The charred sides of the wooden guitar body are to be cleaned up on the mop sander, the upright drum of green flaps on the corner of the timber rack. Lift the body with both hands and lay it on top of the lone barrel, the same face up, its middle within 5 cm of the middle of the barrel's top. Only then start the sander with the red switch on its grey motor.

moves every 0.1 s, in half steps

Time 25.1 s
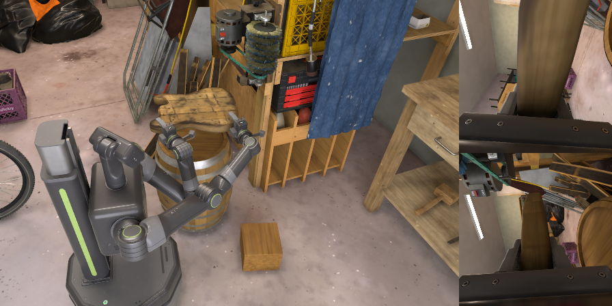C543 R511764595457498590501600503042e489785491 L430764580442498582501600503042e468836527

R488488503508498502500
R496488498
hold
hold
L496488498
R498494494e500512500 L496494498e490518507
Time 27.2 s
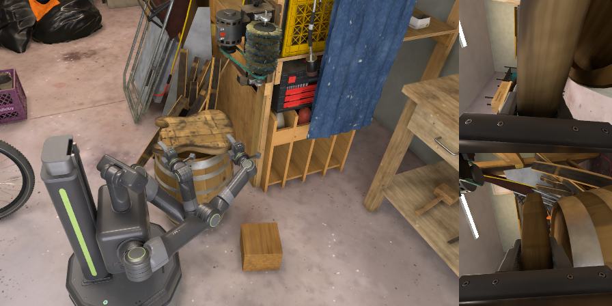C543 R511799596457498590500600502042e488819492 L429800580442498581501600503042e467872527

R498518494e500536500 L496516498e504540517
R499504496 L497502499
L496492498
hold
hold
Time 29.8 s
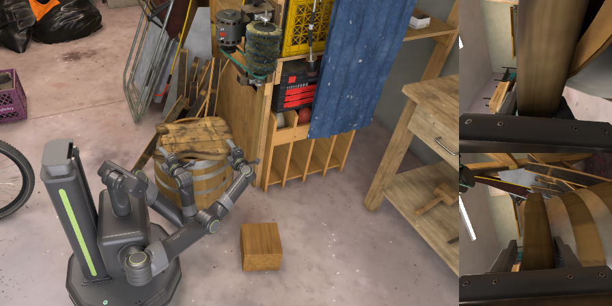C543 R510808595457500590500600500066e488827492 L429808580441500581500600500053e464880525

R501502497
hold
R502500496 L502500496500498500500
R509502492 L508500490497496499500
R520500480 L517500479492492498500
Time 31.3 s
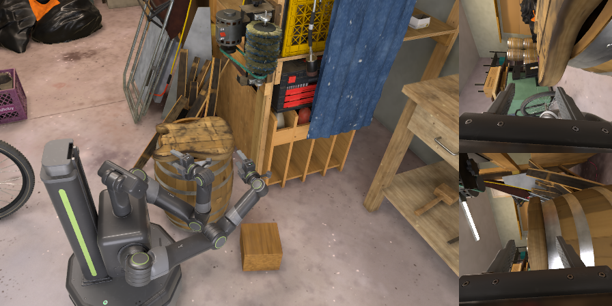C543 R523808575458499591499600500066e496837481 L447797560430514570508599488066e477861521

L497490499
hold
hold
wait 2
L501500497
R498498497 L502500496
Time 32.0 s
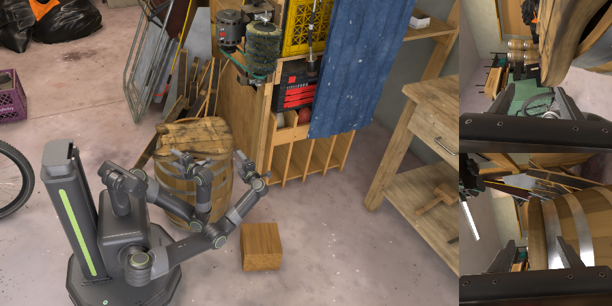C543 R523808575458499591499600500066e496837481 L447796560430513571507599488066e477860521

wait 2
R499498498
hold
R499496498
R499492498e500494500 L500492500e499496503
R499484498e500486500 L500484500e499488503
R497474499e500478500 L497476499e498480501
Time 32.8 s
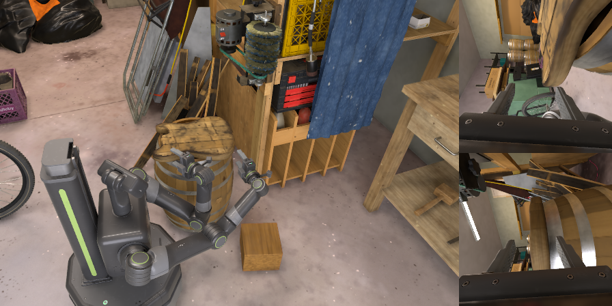C543 R523806575458499591499600500066e496836480 L447794559430513571507599488066e477859521

R497466499e500468500 L497468499e497472499
R497458499e500460500 L499458498e498462501
R499452498e502454499 L499452498e502456503
R499448498e502452499 L499448498e505454508
R499450498e502454499 L499450498e504456507
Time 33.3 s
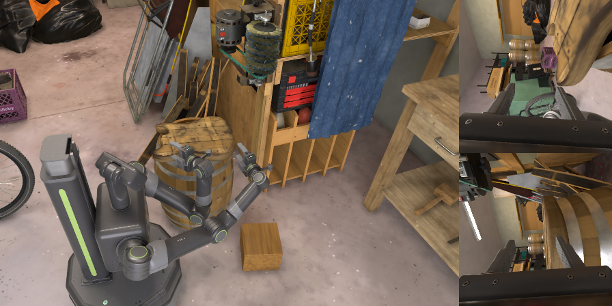C543 R523796575458499591499600500066e496825480 L447784559430513571507599488066e478847522

R497456499e500458500 L497456499e501460504
R499458498e500460500 L498460501e499464503
R499460498e500462500 L500462500e498466501
R499462498e500462500 L499462498e497466499
R497460499e500460500 L499460498e498464501
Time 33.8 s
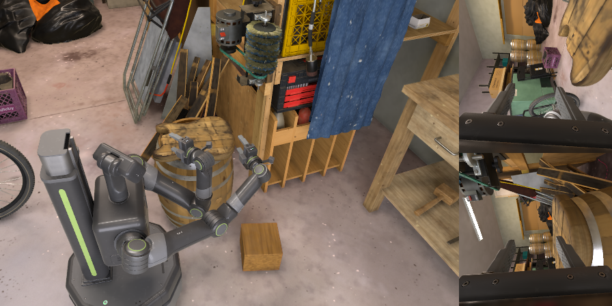C543 R523784575458499591499600500066e496814480 L447771559430513571507599488066e478836522

R497458499e500460500 L497460499e498464501
R497460499e500462500 L497460499e498464501
R499458498e500460500 L499458498e499462503
R499458498e500460500 L499458498e499462503
R499460498e500460500 L499460498e498464501
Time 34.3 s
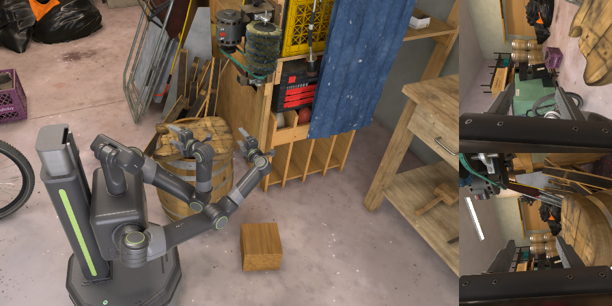C543 R523773575458499591499600501066e496803480 L447760559430513571507599488066e478825522

R497460499e500460500 L497460499e499464503
R496458498e500460500 L497460499e499464503
R496460498e500462500 L499462498e498466501
R499464498e500462500 L499464498e497468499
R499462498e500460500 L499462498e498466501
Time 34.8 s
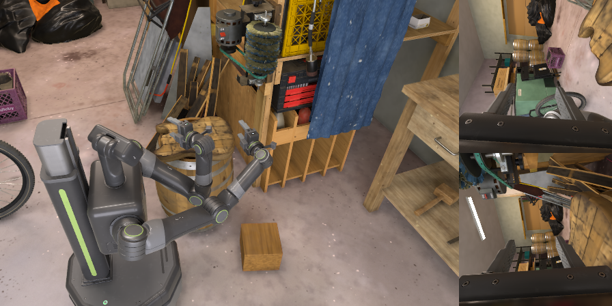C543 R523762575458499591499600500066e496792480 L447750559430513571507599488066e478815522

R499458498e500460500 L497460499e499464503
R499458498e500460500 L497460499e499464503
R499460498e500460500 L499458498e501462504
R496462498e500462500 L499462498e499464503
R496462498e500462500 L499462498e499466503
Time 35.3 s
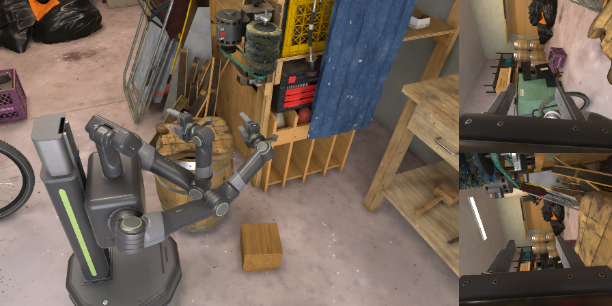C543 R523752575458499591499600500066e496782480 L447739559430513571507599488066e478804522

R497462499e500462500 L497462499e498466501
R499462498e500460500 L497462499e497466502
R499466498e500464500 L499466498e494470499
R499472498e499470498 L499474498e491476497
R497482499e500480500 L499484498e492486498
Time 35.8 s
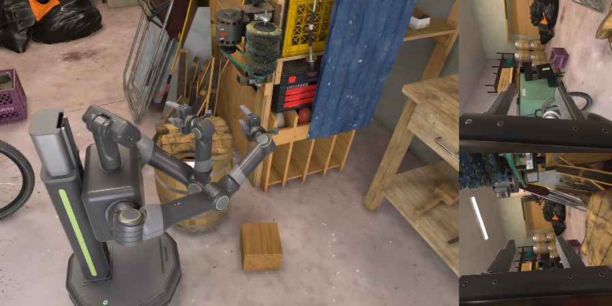C543 R523742575458499591499600501066e496772480 L447730559430513571507599489066e477795521

R496492498 L499492498
hold
hold
hold
hold
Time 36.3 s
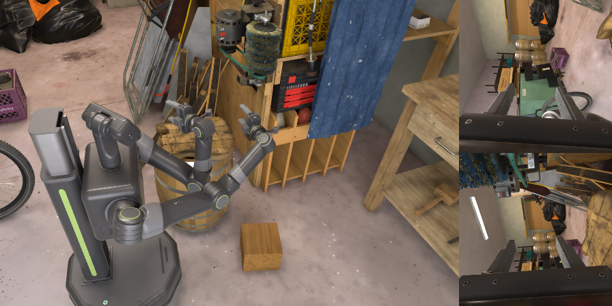C543 R523742575458499591499600500066e496772480 L447729559430513571507599488066e477794521

L510484515505508497460
L524472532507516493460
L536462551511522488460
L545454568515526486460
L548454581516528485460
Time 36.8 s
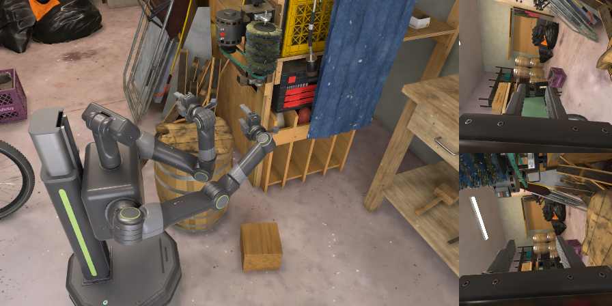C543 R523742575458499591499600500066e496772480 L456721573445512583515599496026e483787532

L548456588518530483468
L546458592521530484500
L545460595522530486500
L542462597521530488500
L539464599521530488500
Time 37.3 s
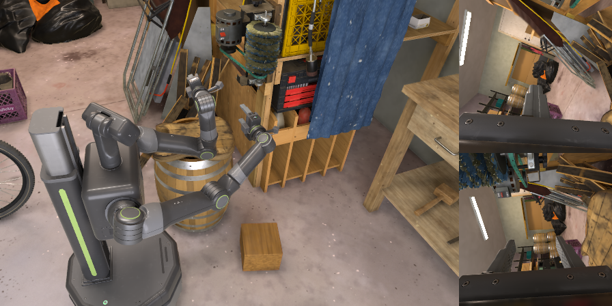C543 R523742575458499591499600500066e496772480 L469710599470501595529595508000e484780559

L534466599523530487500
L531468602524530489500
L527472599524530493500
L524476599524530493500
L526480598524530493500
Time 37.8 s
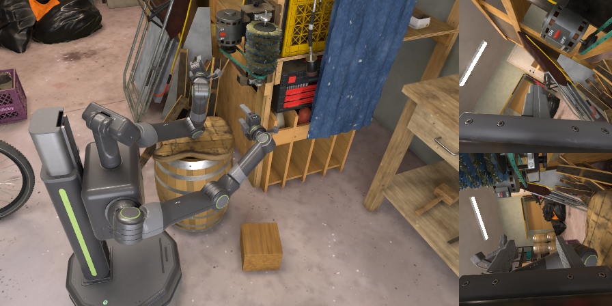C543 R523742575458499591499600500066e496772480 L476703624493483598539590518000e468779595

L525486596524530493500
L527496592523530492500
L531502587521530488500
L536506580522530486500
L538510573522528486500
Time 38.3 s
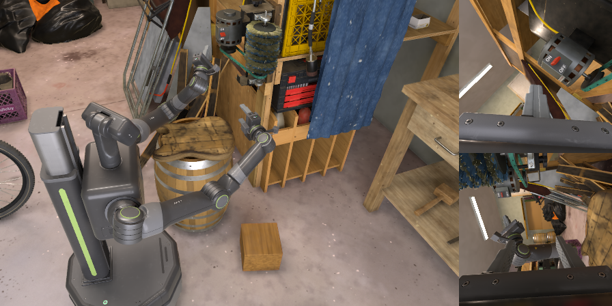C543 R523742575458499591499600500066e496772480 L485703651517460590555580525000e434778621

L544516567522528486500
L547522560521528488500
L542526546519526492500
L535526532515522497500
L527520518512514500500
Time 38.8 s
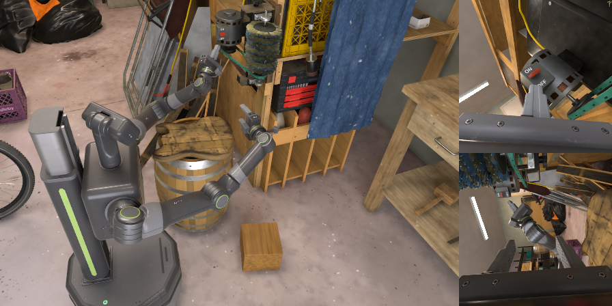C543 R523742575458499591499600500066e496772480 L497709665532444577566571524000e419780625

L518514510508510502500
L509508503
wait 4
L498496497
hold
hold
L498496497
hold
hold
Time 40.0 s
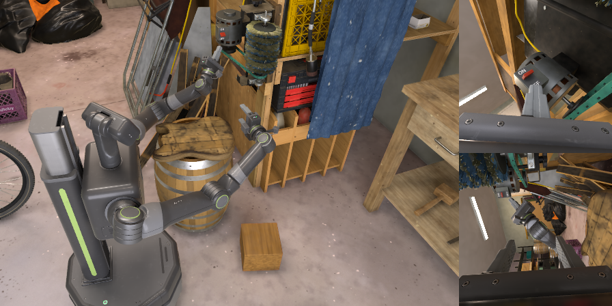C543 R523742575458499591499600500066e496772480 L499711666534443574566571524000e418781625

L505490511
L514482524
L515474526
L510470519
L504468509
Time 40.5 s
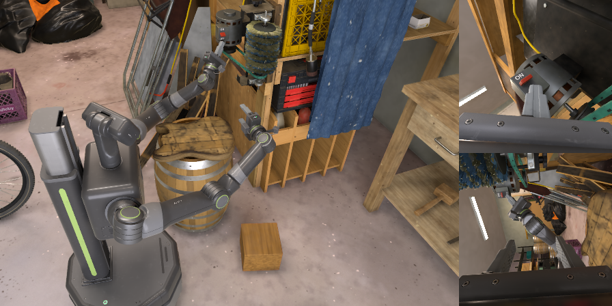C543 R523742575458499591499600500066e496772480 L502706671534443574566571524000e423779625

L498470501
L496472498
L496476498
L498478497
L497478499
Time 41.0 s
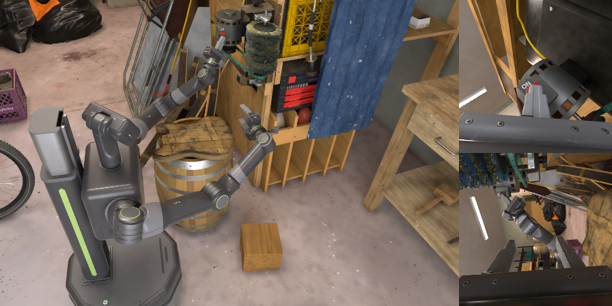C543 R523742575458499591499600500066e496772480 L502700671535443574566571524000e425776625

hold
L497498495
L495512482
L492524467500500500540
L485528448500500500540
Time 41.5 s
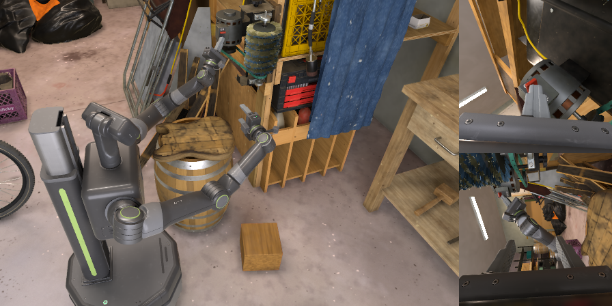C543 R523742575458499591499600500066e496772480 L501702668534443574566571524000e424777625

L474526431500500500540
L464526423502500499540
L458526425502498499540
L464522438500498500540
L475516452500500500540
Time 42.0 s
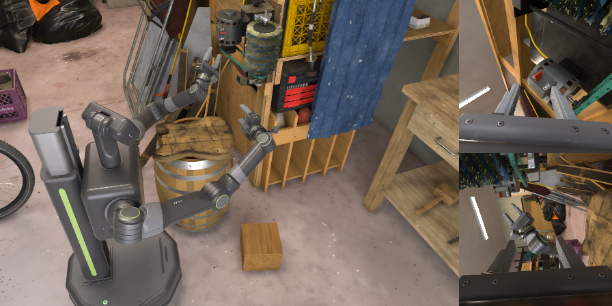C543 R523742575458499591499600500066e496772480 L493710650534443574566571524058e416782625

L487508473500500500540
L493500490500500500538
hold
hold
hold
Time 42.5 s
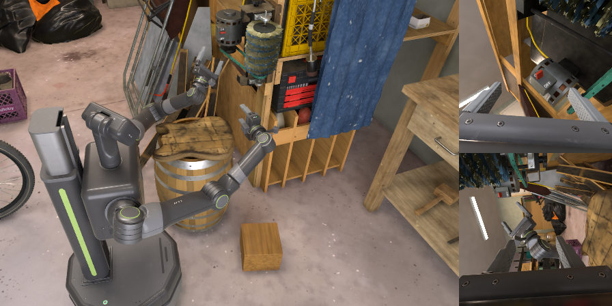C543 R523742575458499591499600500066e496772480 L491711647534443574566571524110e415783625

hold
hold
hold
hold
hold
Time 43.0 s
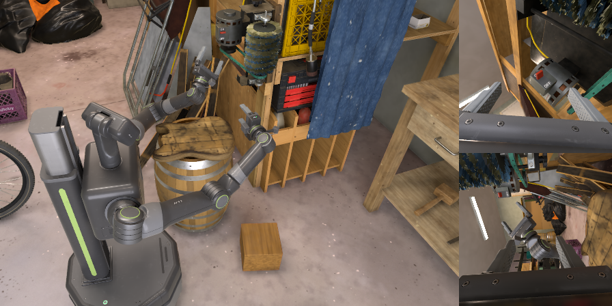C543 R523742575458499591499600500066e496772480 L491711647534443574566571524110e415783625

hold
hold
hold
hold
hold
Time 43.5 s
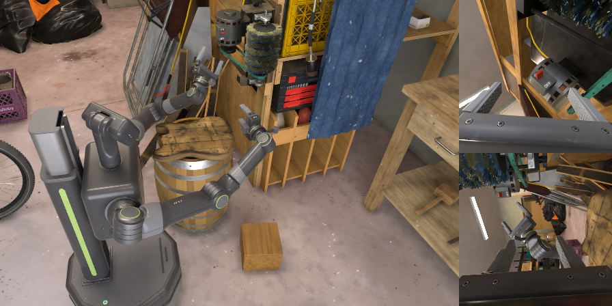C543 R523742575458499591499600500066e496772480 L491711647534443574566571524110e415783625

hold
hold
hold
hold
hold
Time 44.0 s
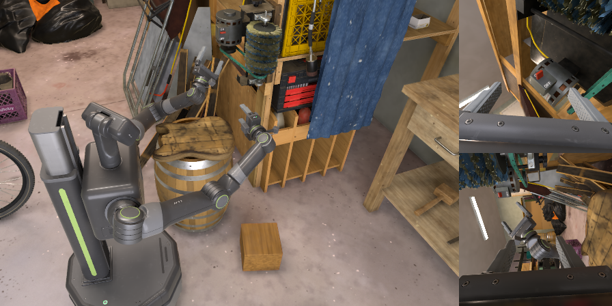C543 R523742575458499591499600500066e496772480 L491711647534443574566571524110e415783625

hold
hold
hold
hold
hold
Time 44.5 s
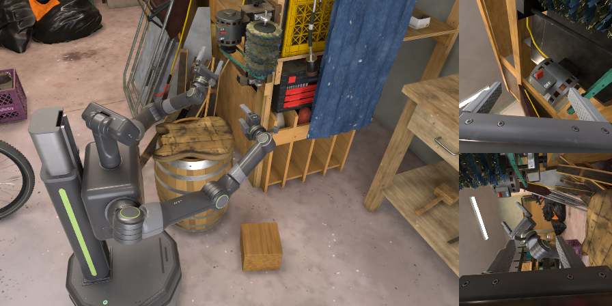C543 R523742575458499591499600500066e496772480 L491711647534443574566571524110e415783625

hold
hold
hold
hold
hold
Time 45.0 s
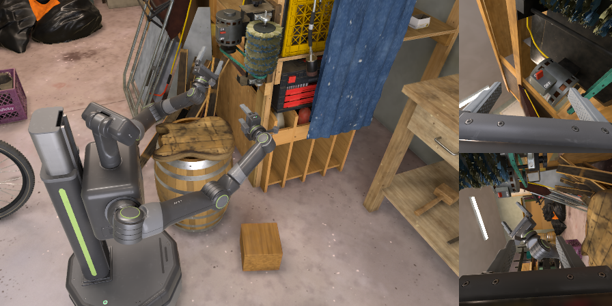C543 R523742575458499591499600500066e496772480 L491711647534443574566571524110e415783625

hold
hold
hold
hold
hold
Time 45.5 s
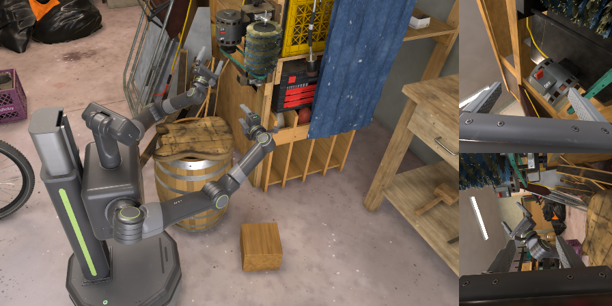C543 R523742575458499591499600500066e496772480 L491711647534443574566571524110e415783625

hold
hold
hold
hold
hold
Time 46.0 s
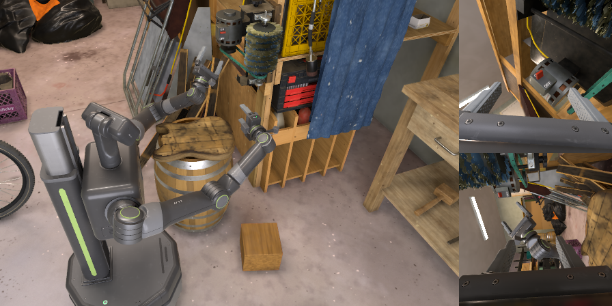C543 R523742575458499591499600500066e496772480 L491711647534443574566571524110e415783625

done
